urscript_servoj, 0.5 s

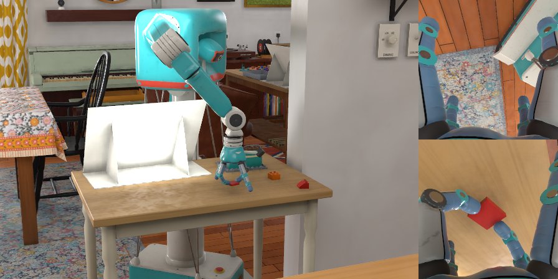R joints 56 74 -101 90 -95 42 -26, 374 -476 771, 0 -1 -100, -53 -85 1, 26, tips 0 -21 111, 87 0 116, 0 19 111, -82 0 119. L joints -38 7 1 46 66 -13 95, -131 349 475, 7 -3 -100, 97 -22 8, 126, tips 0 73 123, 73 0 123, 0 -73 123, -73 0 123. Torso joints 515. Base. Camera 941 -2167 1339, -35 91 -23, 93 36 0
servoj([0.9755, 1.2857, -1.7558, 1.5769, -1.6658, 0.7298, -0.4591]) # right
rq_move(202) # right
set_thumb([0.000, -0.021, 0.111]) # right
set_index([0.087, 0.000, 0.116]) # right
set_middle([0.000, 0.019, 0.111]) # right
set_ring([-0.082, 0.000, 0.119]) # right
servoj([-0.6600, 0.1182, 0.0217, 0.8033, 1.1473, -0.2288, 1.6643]) # left
rq_move(0) # left
set_thumb([0.000, 0.073, 0.123]) # left
set_index([0.073, 0.000, 0.123]) # left
set_middle([0.000, -0.073, 0.123]) # left
set_ring([-0.073, 0.000, 0.123]) # left
set_torso([0.515])
set_base([0.000, 0.000, 0.0000])

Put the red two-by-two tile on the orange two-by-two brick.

servoj([1.0619, 1.2204, -1.7687, 1.6267, -1.7019, 0.7962, -0.2692]) # right
rq_move(232) # right
set_thumb([0.000, -0.018, 0.109]) # right
set_middle([0.000, 0.014, 0.108]) # right
set_ring([-0.080, 0.000, 0.120]) # right
servoj([-0.6722, 0.1123, 0.0342, 0.8277, 1.1013, -0.2399, 1.6971]) # left
set_torso([0.512])
set_base([0.000, 0.000, 0.0002])
